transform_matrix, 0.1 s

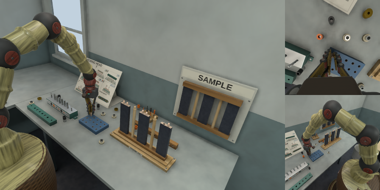R 628 54 58, 0 0 -100, 29 -96 0, 9. Base. Camera -219 -688 812, 80 35 -48, 44 -89 9
matrix: 0.958 0.286 -0.001 0.628 0.286 -0.958 0.000 0.054 -0.001 0.000 -1.000 0.058; gripper: 0.009
base: 0.000 0.000 0.000

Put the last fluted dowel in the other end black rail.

matrix: 0.958 0.286 -0.002 0.628 0.286 -0.958 -0.001 0.044 -0.002 0.000 -1.000 0.090; gripper: 0.007
